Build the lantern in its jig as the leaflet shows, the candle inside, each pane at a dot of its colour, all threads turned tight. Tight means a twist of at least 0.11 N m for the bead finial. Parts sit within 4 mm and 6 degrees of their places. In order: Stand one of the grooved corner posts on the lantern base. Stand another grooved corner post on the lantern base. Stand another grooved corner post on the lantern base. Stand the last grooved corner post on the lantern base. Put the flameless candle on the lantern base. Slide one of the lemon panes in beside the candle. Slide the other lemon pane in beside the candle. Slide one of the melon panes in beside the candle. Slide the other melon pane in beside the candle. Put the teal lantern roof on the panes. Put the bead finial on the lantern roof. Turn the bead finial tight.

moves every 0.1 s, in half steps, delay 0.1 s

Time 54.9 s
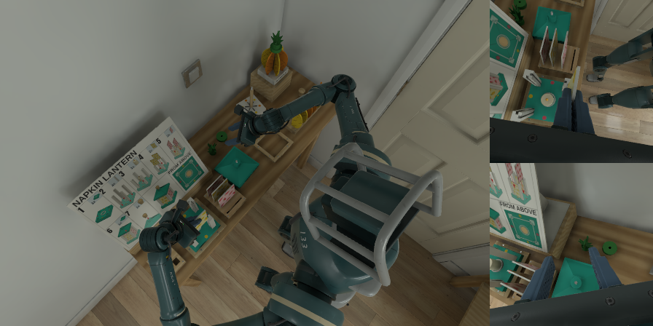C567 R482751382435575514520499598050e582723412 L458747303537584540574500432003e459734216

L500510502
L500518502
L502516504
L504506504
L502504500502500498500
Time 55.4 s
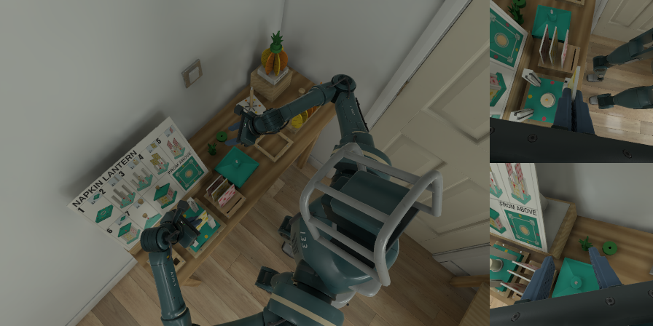C567 R482751382435575514520499598050e582723412 L458749303537584540574500432003e459735216

L496506496506500496500
L494512494506498494500
L494514496
L498510498502500498500
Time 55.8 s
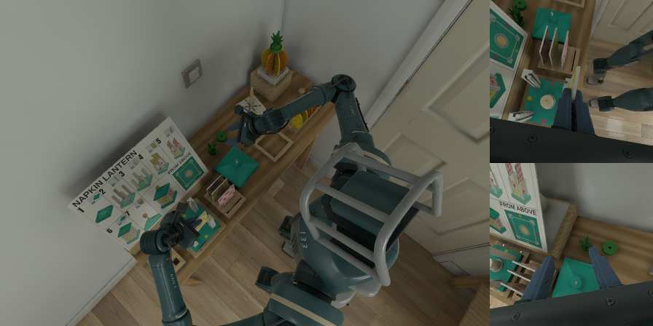C567 R482751382435575514520499598050e582723412 L457751303538582543574500433003e460737214

hold
hold
hold
L500514500
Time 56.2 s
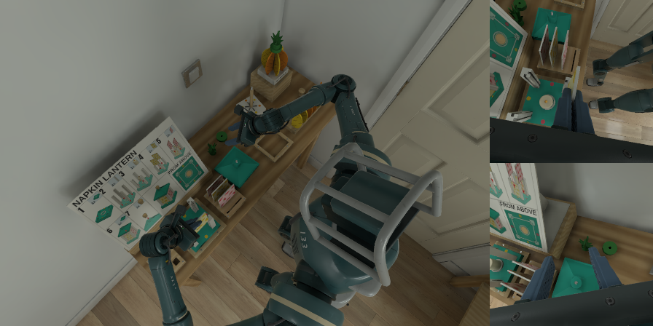C567 R482751382435575514520499598050e582723412 L457752302539581543574500433003e461738213

L500534500
L500560500
L498580500
L500590500
